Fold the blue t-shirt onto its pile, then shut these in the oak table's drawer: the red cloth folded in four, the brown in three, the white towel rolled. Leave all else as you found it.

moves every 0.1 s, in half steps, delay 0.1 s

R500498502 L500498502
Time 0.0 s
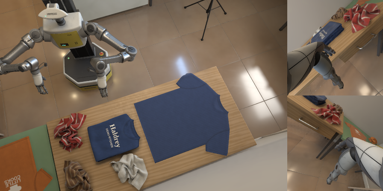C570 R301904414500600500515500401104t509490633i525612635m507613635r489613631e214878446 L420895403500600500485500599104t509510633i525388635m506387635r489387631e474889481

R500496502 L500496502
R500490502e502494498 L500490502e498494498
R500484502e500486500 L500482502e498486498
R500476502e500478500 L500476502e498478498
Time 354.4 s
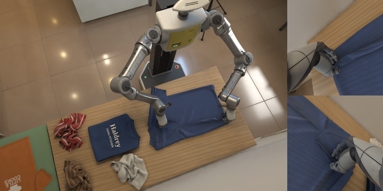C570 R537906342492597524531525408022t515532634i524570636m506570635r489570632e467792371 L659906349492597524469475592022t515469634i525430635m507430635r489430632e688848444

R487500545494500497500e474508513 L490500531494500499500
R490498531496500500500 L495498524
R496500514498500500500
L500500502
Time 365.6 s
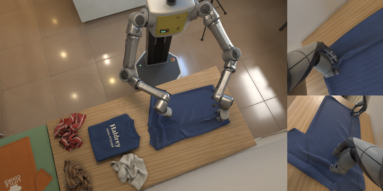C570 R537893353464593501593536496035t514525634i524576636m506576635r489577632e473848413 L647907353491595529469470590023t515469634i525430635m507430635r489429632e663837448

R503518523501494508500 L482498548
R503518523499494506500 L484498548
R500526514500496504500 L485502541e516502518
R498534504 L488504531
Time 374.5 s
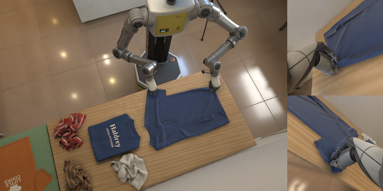C570 R523910404500600500533500406001t517539635i525555636m506558636r489556632e453887485 L643910409500600499467501594008t516463634i525437635m507441635r489444632e688849503

Rt500502499m500495500 L500502500t501495500i500505500m500505500
R498504500t501509497i498495498m500498498 Lt501493500i500505500m500506500
R498504500t502518494i497490496m500496497 Lt500497499i500506499m500501499r500501500
Rt503527491i496487495m500494497 Li500506499
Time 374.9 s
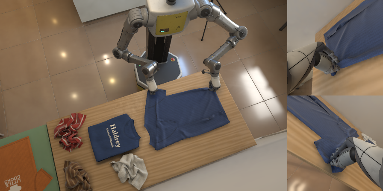C570 R523910404500600500533500406000t517540635i526554636m506553636r489551632e453887485 L643910409500600499467501594003t516462636i525442636m507444636r489448631e688849503

Rt503528490i496485494 Lt501491498i499503499m499504499
Rt503527490 Lt502482495i498506497m499507498
Rt503526490m499494497 Lt503474492i497510496m499508497
Rt503525490m499494497 Lt503472490i497512495m500509496
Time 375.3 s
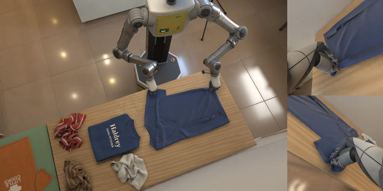C570 R523910404500600500533500406000t517544635i529553635m507552635r489551632e453887485 L643910409500600500467500594000t517461636i525444635m506445636r489448631e688849503

Rt503525490i493487494 Lt503473490
Rt503525490 Lt503473490
Rt503524490 Lt503473490
Rt503524490 Lt503473490
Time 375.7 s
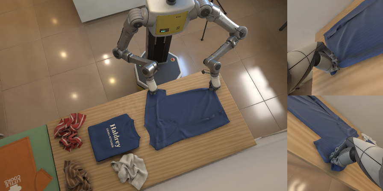C570 R523910404500600500533500406000t518546635i529555636m507552635r489551632e453887485 L643910409500600500467500594000t517460636i524444636m508445636r489448631e688849503

R498500500t503523490 Lt503473489i498513494
R500486496t503523490 L500498502t503473489
R501468490t503523490 L500490500t503473490
R503456488t502523491 L500484500t503473489i496512495m498510495
R501454490t502522491 L500480500t503473489
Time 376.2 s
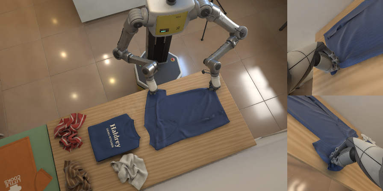C570 R523907403500600500533500406000t518547635i529555636m507551634r489551632e454887482 L643909409500600500467500594000t517460636i527445635m508445637r489448631e689849503

R501454490t502522491 L500480502t503473489
R501456490t502522491 L500482502t503474490
R501472494t502522491 L498488500t503474490
Rt502522491 L498494500t503474490
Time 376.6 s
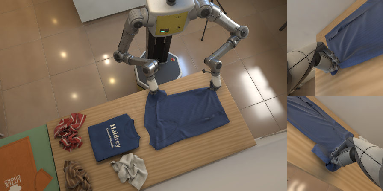C570 R524898400500600500533500406000t518547635i529555636m507551635r489551632e456887475 L643906409500600500467500594000t517459635i525445636m506445637r489449631e690847503

Rt502522491 Lt503474490
R498498502t502522491 Lt503474490
Rt502522491 Lt503474490
Rt502522491 Lt503474490
Rt502522491 Lt503474490
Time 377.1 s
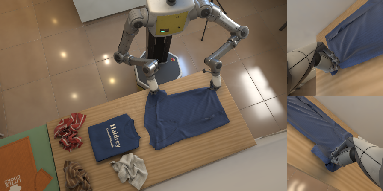C570 R524896400500600500533500406000t518547635i529555636m507551635r489551632e456886474 L643905408500600500467500594000t517459635i525445636m506445637r489449631e690847502

R498502500t502522491 L498500500t503474490
Rt502522491 Lt503474490
Rt502522490 Lt503474490
Rt502522490 Lt503474490
Rt502522490 Lt503474490
Rt502522491 Lt503474490
Rt502522491 Lt503474490
Rt502522491 Lt503474490
Rt502521491 Lt503474490
Rt502521491 Lt503474490
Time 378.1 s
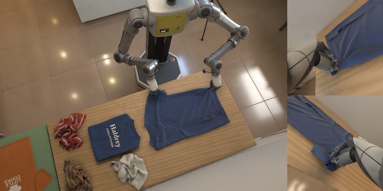C570 R524897399500600500533500406000t518548634i529555636m507551635r489551632e456886474 L643905408500600500467500594000t517459635i525445636m506445637r489449631e690847502

R500498500t502521491 Lt503474490
R503486488t502521491 L500494498t503474490
R507472475t502521491 L501488494t503474490
R510466465t502521491 L501488492t503474490
R512466463t502521491 L501488492t503474490e504488486
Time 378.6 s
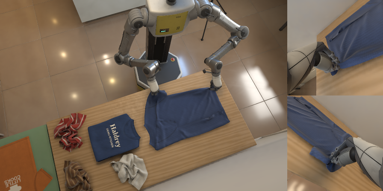C570 R525893396500600500533500406000t518548634i529555636m507551635r489551632e458886470 L643904407500600500467500594000t517459635i525445636m506445637r489449631e690846501

R512464465t502521491 L501486492t503474490
R510464465t502521491 L501486492t503474490
R510464465t502521491 L501486492t503474490
R510464465t502521491 L501488492t503474490
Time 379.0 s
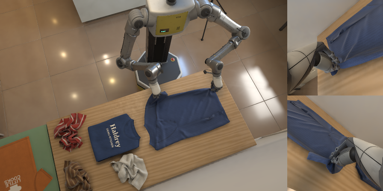C570 R528885387500600500533500406000t518548634i529555636m507551635r489551632e462883459 L644902405500600500467500594000t517459635i525445636m506445637r489449631e690844499

R510472463498500500500t502521491 L501490492498500500500t503474490
R511482461496500498500t502521491 L501492492496500500500t503474490
R513488459494500497500t502521491 L501494490494500499500t503474490
R513490459494500497500t502521491 L501496490494500497500t503474490
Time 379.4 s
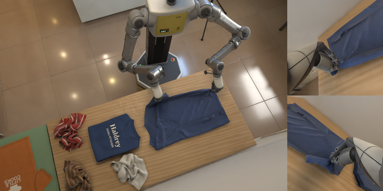C570 R531881378501600499533499406000t518548634i529555636m507551635r489551632e466880450 L644900402500600498467502594000t517459635i525445636m506445637r489449631e690844498

R513490459494500497500t502521491e507486473 L501496492494500497500t503474490
R513490459492500497500t502521491 L501496492494500497500t503474490
R511488459492500497500t502521491 L501496492494500497500t503474490
R513488459494500497500t502521491 L501496492494500499500t503474490
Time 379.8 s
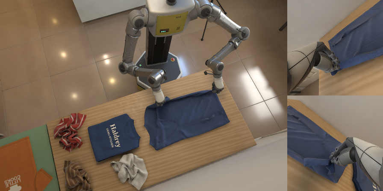C570 R534879369502600495533494406000t518548634i529555636m507551635r489551632e468877444 L645900400502600494467506594000t517459635i525445636m506445637r489449631e690845498

R513490459494500497500t502521491 L501496490494500499500t503474490
R513490459492500499500t502521491 L501496490494500497500t503474490
R511498459492500499500t502521491 L499496492494500497500t503474490
R511510461492500497500t502521491 L499500494494500497500t503474490
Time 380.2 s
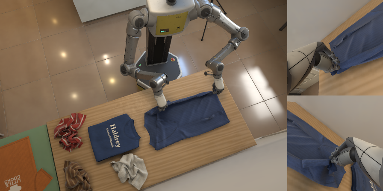C570 R537877359503599490533490406000t518548634i529555636m507551635r489551632e471874439 L646899397504599490468511594000t517459635i525445636m506445637r489449631e689846498

R511516461t502521491 L501502494494500497500t503474490
R510518463494500497500t502521491 L501500494494500497500t503474490
R513518461492500497500t502521491 L501500492494500499500t503474490
R513518461492502497500t502521491 L501502492494500499500t503474490
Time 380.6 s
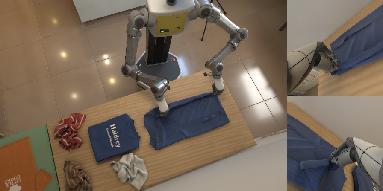C570 R540881349505599487533486407000t518548634i529555636m507551635r489551632e474873436 L646900395505599486468515593000t517459635i525444636m506445637r489449631e688848498

R510516463492502497500t502521491 L501502494494500497500t503474490
R510518463492500497500t502521491 L501500494494500497500t503474490
R511518461492500497500t502521491 L501500494494500497500t503474490
R511516461492500497500t502521491 L501500492492500497500t503474490
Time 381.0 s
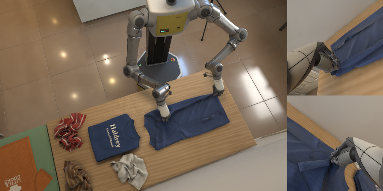C570 R543885340506598482532481407000t518548634i529555636m507551635r489551632e477872434 L647900393506598482468519593000t517459635i525444636m506445637r489449631e687849498

R510518463492500497500t502521491 L499502492492500499500t503474490
R510518463492500497500t502521491 L501502494494500499500t503474490
R507510477t502521491 L500500498496500498500t503474490
R501502492t502521491 L498498500t503474490
